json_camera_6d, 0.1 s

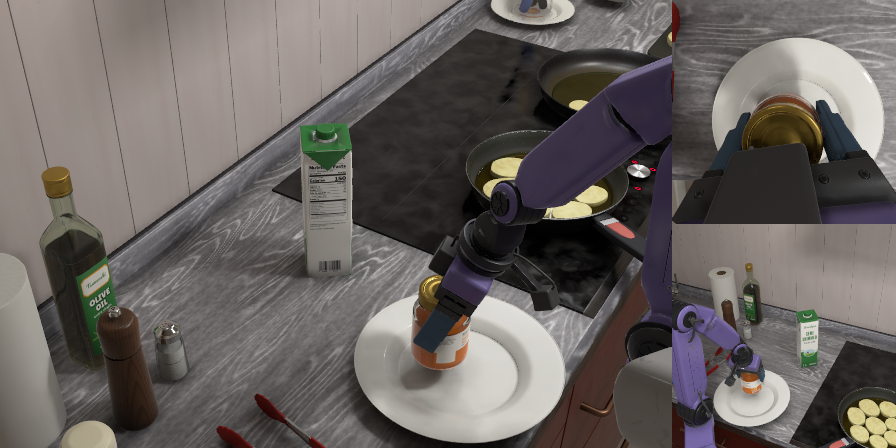R 127 118 1131, -33 66 67, 38 -56 74, 71. Camera 1783, -1 -80 -60
{"arm": {"position": [0.127, 0.118, 1.131], "rotation": [-0.861, -0.504, 0.068, 0.385, -0.558, 0.735], "gripper": 0.071}}

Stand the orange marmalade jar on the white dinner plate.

{"arm": {"position": [0.138, 0.123, 1.134], "rotation": [-0.858, -0.509, 0.074, 0.393, -0.556, 0.733], "gripper": 0.061}}
